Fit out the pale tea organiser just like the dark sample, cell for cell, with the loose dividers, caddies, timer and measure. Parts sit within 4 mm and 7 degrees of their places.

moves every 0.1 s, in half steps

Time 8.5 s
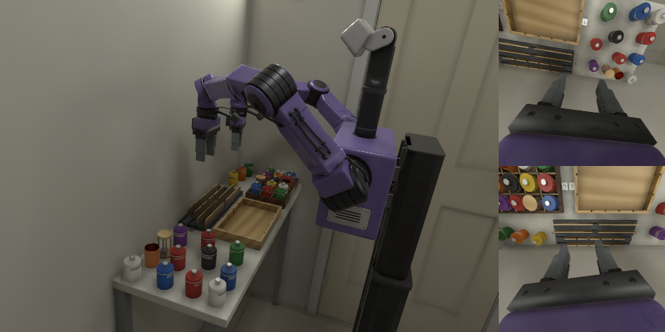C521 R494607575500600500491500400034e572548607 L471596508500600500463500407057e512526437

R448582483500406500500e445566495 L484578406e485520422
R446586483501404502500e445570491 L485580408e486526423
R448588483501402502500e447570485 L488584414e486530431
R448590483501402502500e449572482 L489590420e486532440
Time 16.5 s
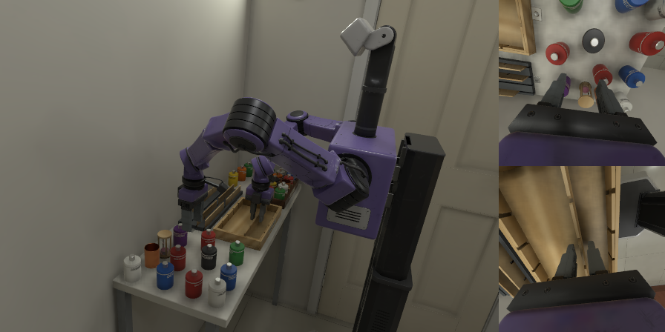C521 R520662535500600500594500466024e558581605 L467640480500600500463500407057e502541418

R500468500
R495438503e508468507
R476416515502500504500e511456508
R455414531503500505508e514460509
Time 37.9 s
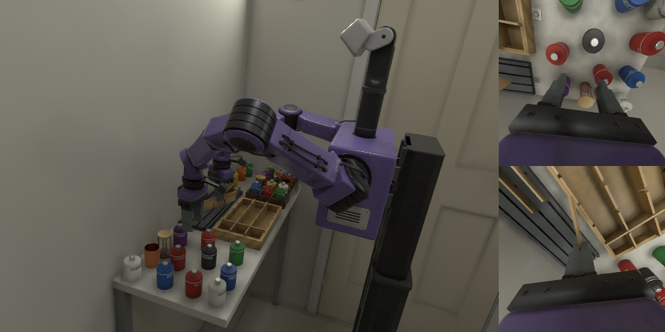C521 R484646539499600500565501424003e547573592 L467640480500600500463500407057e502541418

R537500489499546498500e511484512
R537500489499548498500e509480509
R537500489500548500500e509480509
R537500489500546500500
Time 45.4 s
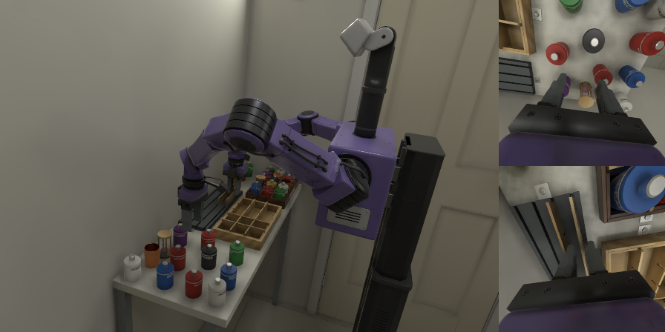C521 R496661585500600500594500466024e571582614 L467640481500600500463500407057e502541418

R500518500
hold
hold
hold
hold
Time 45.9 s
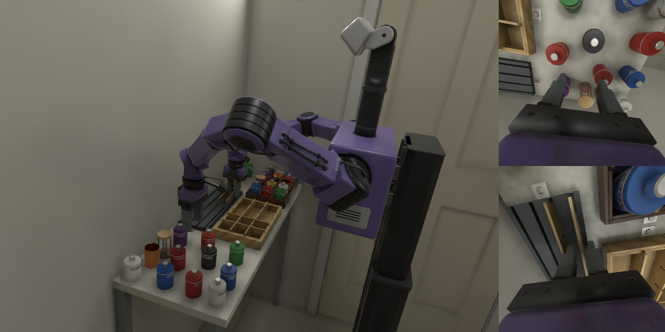C521 R496662585500600500594500466024e571583614 L467640480500600500463500407057e501541418

hold
R500500500500500500476
hold
hold
hold
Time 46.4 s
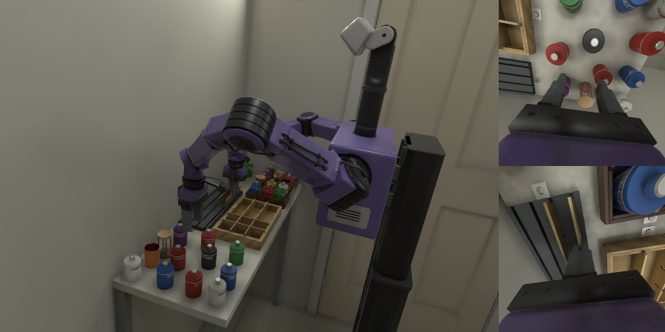C521 R496662585500600500594500466003e571583614 L467640480500600500463500407057e501541418

R500484500
R500454500
R502424495500506500500
R506402486500514500500e510458506 Le502500499
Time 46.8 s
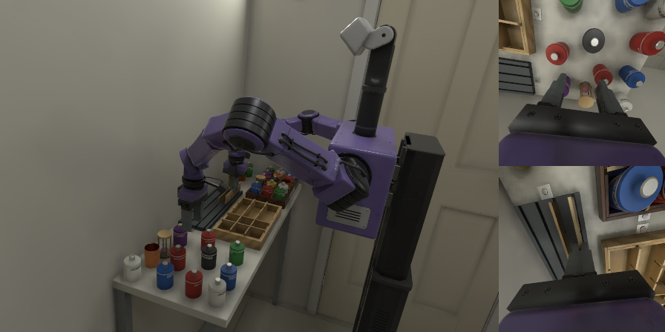C521 R496656585499600500594501465003e572580615 L467640481500600500463500407057e501541418

R511406474500526500500
R514424467499536498500
R516450462499542498500
R517470459499544498500
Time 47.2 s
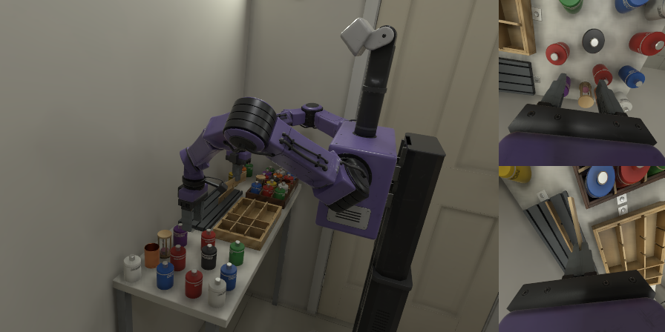C521 R498641580499600500585501447003e574573615 L467640480500600500463500407057e502541418

R519482458499544498500
R517490459499544498500e495488496
R518496461500544500500
R517502459500544500500
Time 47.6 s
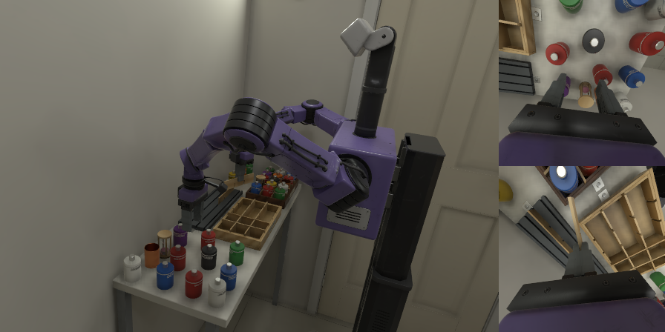C521 R501639572500600500567500426003e573570614 L467640480500600500463500407057e502541418

R517504459500544500500
R518508461499546498500
R518510461500546500500
R520512460500544500500e489494492
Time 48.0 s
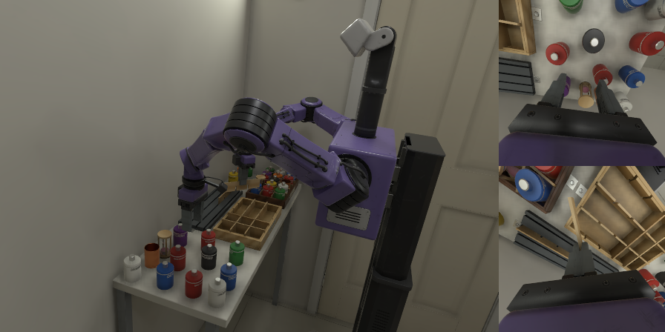C521 R504640566500600500546500411003e571567613 L467640480500600500463500407057e502541418

R517512459500544500500
R517514459498544501500
R517512459498544501500
R517512459500544500500
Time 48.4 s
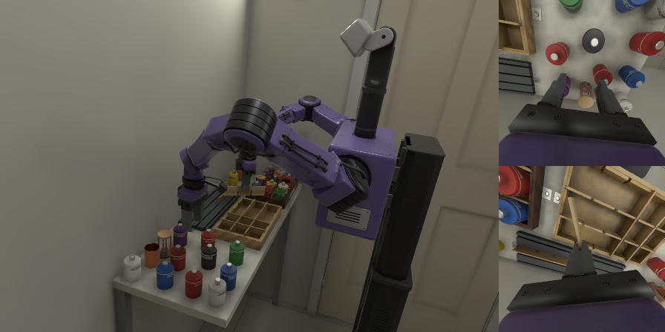C521 R507643558499600500517500401003e569565611 L467640481500600500463500407057e502541418

R518512461500544500500e484490488
R517512459500544500500e481494485
R518514461500544500500
R518514461499544498500
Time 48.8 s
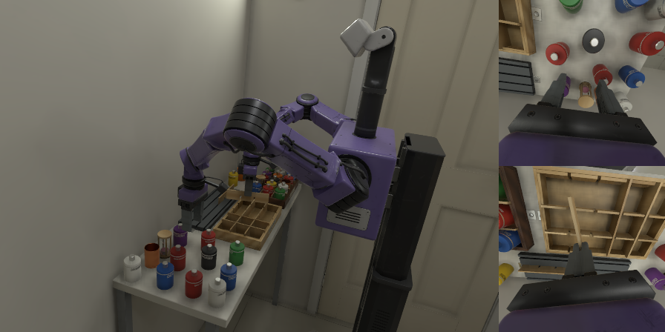C521 R511645551500600501489501401003e565563608 L467640480500600500463500407057e502541418

R517518464497540499500
R514526470498532501500
R508526480500522500500
R504516491
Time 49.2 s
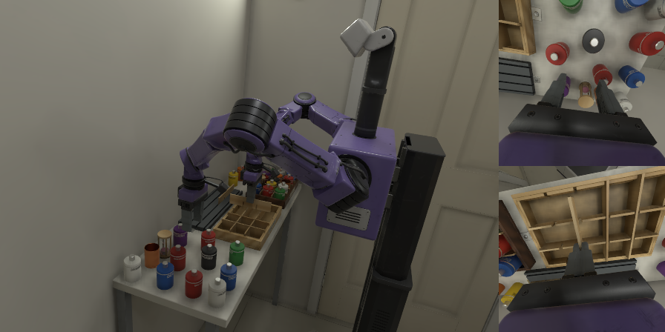C521 R513649545500600500468500405003e562562606 L467640480500600500463500407057e502541418

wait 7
R500500500
hold
hold
R511512494e500512504
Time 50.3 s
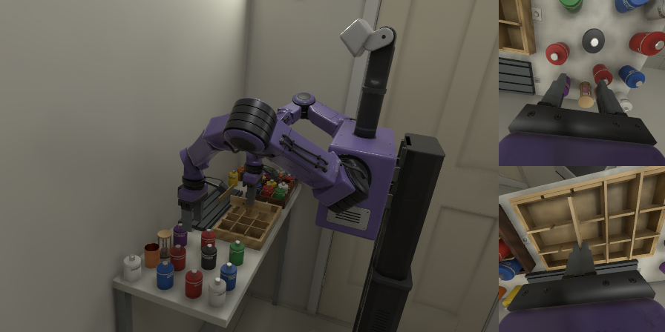C521 R513650545500600500466500406003e561562605 L467640480500600500463500407057e502541418

R520524491498502501500
R518526491
R509518495
R504510498
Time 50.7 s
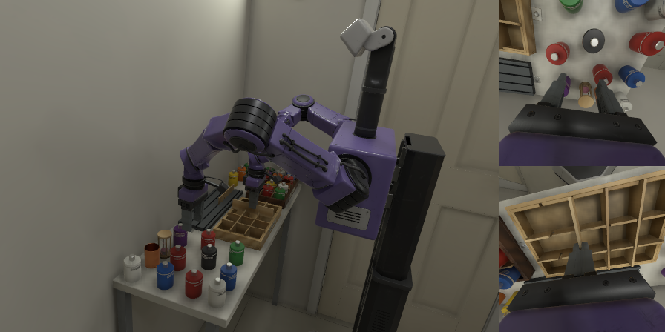C521 R516654543500600500465499406003e561565606 L467640481500600500463500407057e502541418

R502504504
R503502505
R504504507
hold
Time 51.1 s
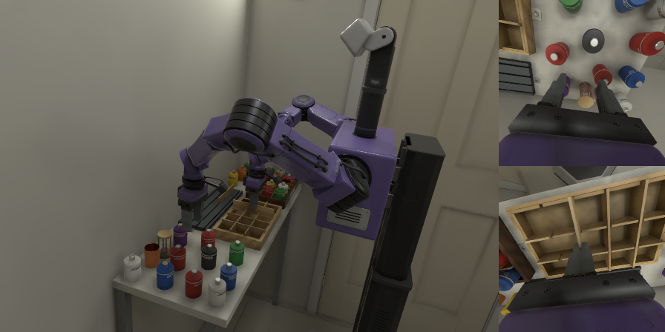C521 R516654544500600499465499406003e562565606 L467640480500600500463500407057e502541418

R504502500
R503500496502500499500
R502500495
R497500495
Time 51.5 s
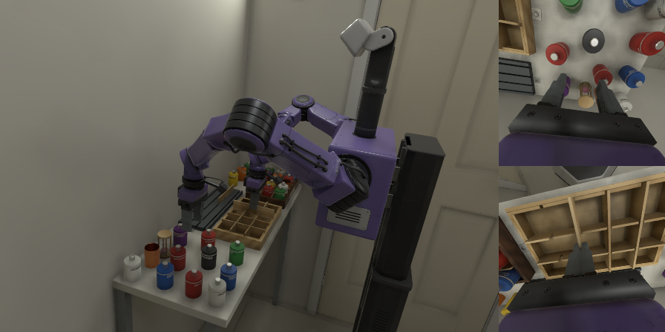C521 R517654544500600500466500406003e561565606 L467640481500600500463500407057e502541418

R497500495
R498502496
R498502501
hold
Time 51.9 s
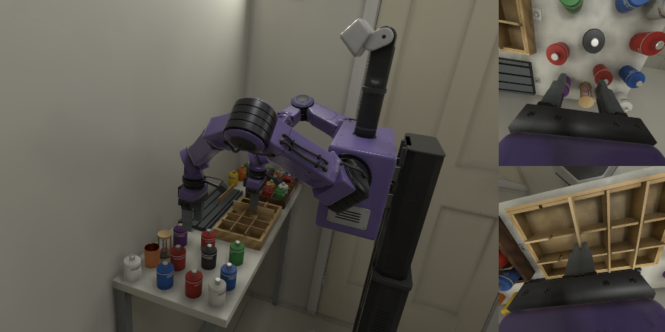C521 R516655543500600500466500406003e561565605 L467640481500600500463500407057e502541418

R498502501
hold
hold
R500514500
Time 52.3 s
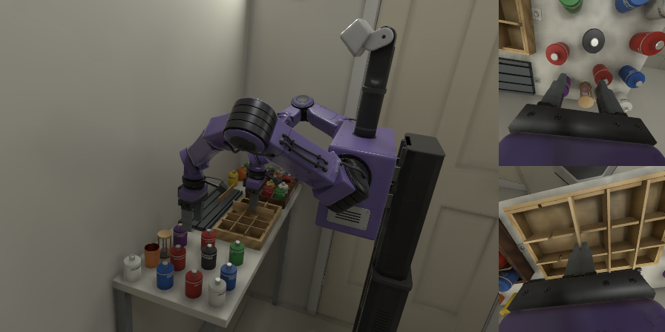C521 R516655544500600500466500406003e561565606 L467640481500600500463500407057e502541418

R500526500
R500536500
R500532500e492524498
R500522500
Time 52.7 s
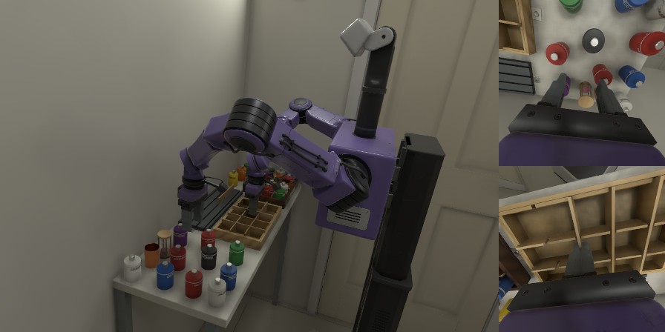C521 R516661544500600500466500406003e559568605 L467640480500600500463500407057e502541418

hold
hold
hold
R503502501500500500521
